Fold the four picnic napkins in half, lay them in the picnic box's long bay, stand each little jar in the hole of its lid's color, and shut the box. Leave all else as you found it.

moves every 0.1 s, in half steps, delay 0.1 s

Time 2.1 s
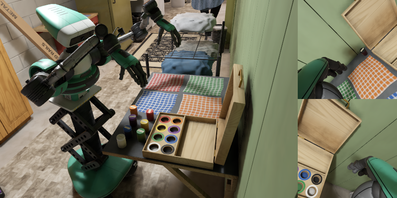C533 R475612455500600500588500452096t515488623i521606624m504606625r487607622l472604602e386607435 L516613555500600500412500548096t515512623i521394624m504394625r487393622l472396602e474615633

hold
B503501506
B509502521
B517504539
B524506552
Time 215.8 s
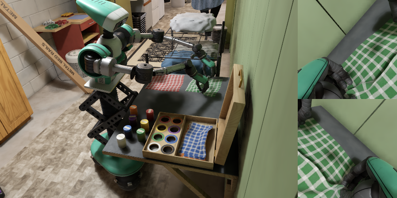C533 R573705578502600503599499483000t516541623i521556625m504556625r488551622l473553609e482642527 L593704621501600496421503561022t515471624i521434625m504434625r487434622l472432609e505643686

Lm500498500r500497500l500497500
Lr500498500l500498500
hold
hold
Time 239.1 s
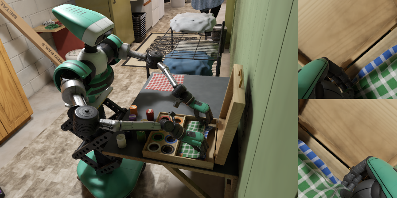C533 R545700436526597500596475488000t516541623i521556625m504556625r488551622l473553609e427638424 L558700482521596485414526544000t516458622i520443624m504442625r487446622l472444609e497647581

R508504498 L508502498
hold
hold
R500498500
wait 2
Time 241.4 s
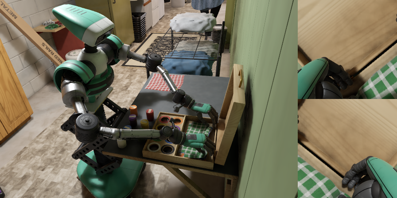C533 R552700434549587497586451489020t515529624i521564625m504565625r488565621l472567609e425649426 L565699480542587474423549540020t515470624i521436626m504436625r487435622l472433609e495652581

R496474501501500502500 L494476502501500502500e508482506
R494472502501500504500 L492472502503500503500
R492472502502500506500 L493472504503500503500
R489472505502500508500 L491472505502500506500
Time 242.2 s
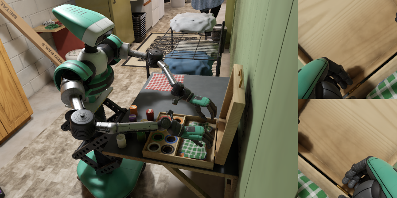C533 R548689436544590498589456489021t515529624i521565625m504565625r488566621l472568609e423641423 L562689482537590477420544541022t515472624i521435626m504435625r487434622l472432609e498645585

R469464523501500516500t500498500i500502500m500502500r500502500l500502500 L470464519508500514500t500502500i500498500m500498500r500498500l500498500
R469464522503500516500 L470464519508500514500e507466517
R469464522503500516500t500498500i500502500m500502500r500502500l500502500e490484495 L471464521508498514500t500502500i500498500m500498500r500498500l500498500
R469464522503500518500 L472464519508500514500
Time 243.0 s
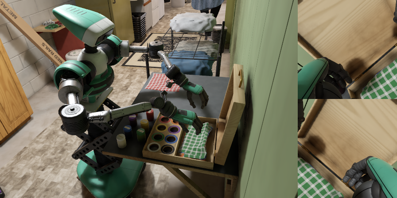C533 R535675445524597500596476488029t515525624i521569625m504569625r487570621l472572609e419632420 L549675490519597486413523544030t514475624i521431626m504431625r487430622l472428609e500635593

hold
R500500500
hold
hold
hold
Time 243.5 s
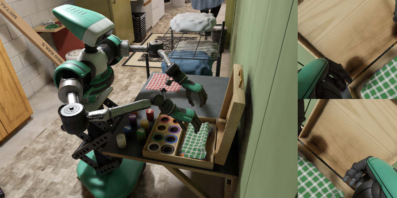C533 R534674446521598501597479488030t515525624i521570625m504570625r487570621l472572609e419631420 L548674491517598487413521545030t514476624i521431626m504430625r487430622l472428609e500634593

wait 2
R499498498
hold
R500498500
hold
R500506500
R501518502
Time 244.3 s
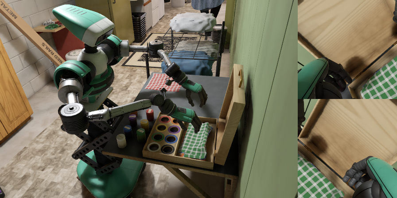C533 R534674446521598501597479488030t515525624i521570625m504570625r487570621l472572609e419631420 L548674491517598487413521545030t514476624i521431626m504430625r487430622l472428609e500634593

R501532502
R501546504499500498500
R501554504499500496500
R502556506499500496500
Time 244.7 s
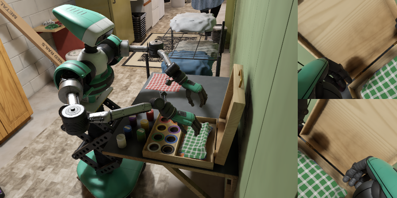C533 R534680446522598501597478488030t515525624i521570625m504570625r487570621l472572609e419633420 L548674491517598487413521545030t514476624i521431626m504430625r487430622l472428609e500634593

R501556504501500496500
R501556504501500496500
R501550504499502496500
R501540504
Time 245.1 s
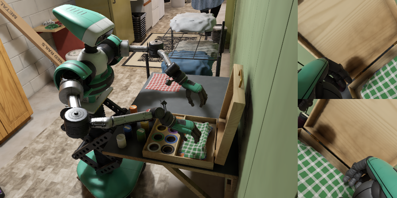C533 R535692447525597501596476488030t515525624i521570625m504570625r487570621l472572609e420638421 L548674491517598487413521545030t514476624i521431626m504430625r487430622l472428609e500634593

R501530502499500498500
R500522500
R500514500
R498512501
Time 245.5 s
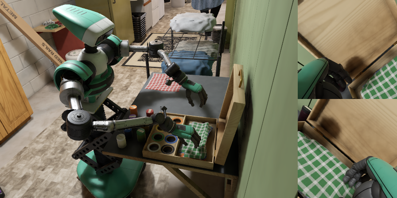C533 R535699447526597500596474488030t515525624i521570625m504570625r487570621l472572609e420641422 L548674491517598487413521545030t514476624i521431626m504430625r487430622l472428609e500634593

R498512501
R500510500
hold
hold
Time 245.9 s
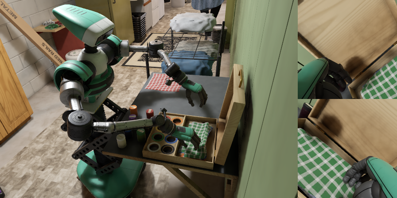C533 R535702447526597500596474488030t515525624i521570625m504570625r487570621l472572609e421642422 L548674491517598487413521545030t514476624i521431626m504430625r487430622l472428609e500634593

hold
R499500498
R501500496
R502500493
R502498491
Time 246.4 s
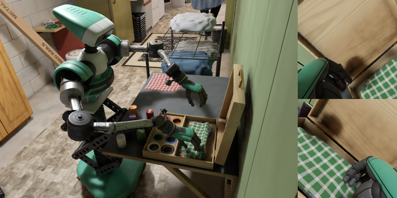C533 R535702446526597500596474488030t515525624i521570625m504570625r487570621l472572609e421642422 L548674491517598487413521545030t514476624i521431626m504430625r487430622l472428609e500634593

R502498491
R501498489
R502500491
R502500491
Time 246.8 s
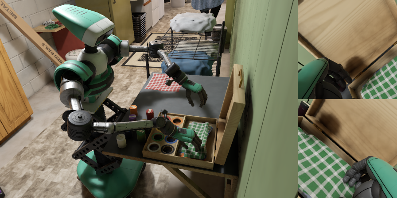C533 R536702444526597500596474488030t515525624i521570625m504570625r487570621l472572609e421642422 L548674491517598487413521545030t514476624i521431626m504430625r487430622l472428609e500634593

R502500493
R502498493
hold
hold
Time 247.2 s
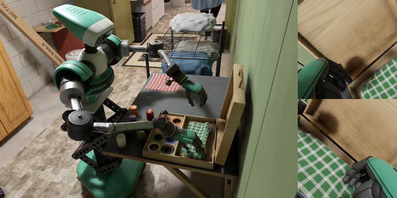C533 R536702443526597500596474488030t515525624i521570625m504570625r487570621l472572609e421642422 L548674491517598487413521545030t514476624i521431626m504430625r487430622l472428609e500634593

hold
R498502501501500498500
R498504501500500494500
R496504501498500492500
R497504503498500494500
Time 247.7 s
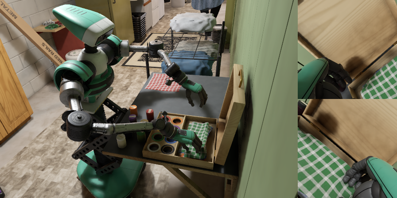C533 R536703443529596500595472488030t515525624i521570625m504570625r487570621l472572609e420642422 L548674491517598487413521545030t514476624i521431626m504430625r487430622l472428609e500634593

R499504498501500496500
R502500493
R502500491
R502500491
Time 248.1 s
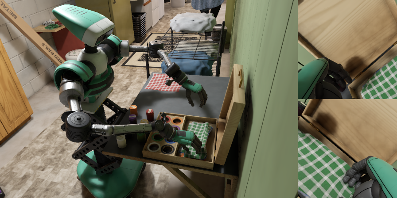C533 R536703442531595500594469488030t515525624i521570625m504570625r487570621l472572609e419643422 L548674491517598487413521545030t514476624i521431626m504430625r487430622l472428609e500634593

R502500491
R502500491
R502498491
R500498494
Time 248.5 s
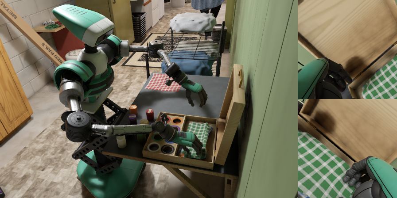C533 R537704440531595500594469488030t515525624i521570625m504570625r487570621l472572609e419643422 L548674491517598487413521545030t514476624i521431626m504430625r487430622l472428609e500634593

hold
R499500498
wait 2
R501500498
R503500495
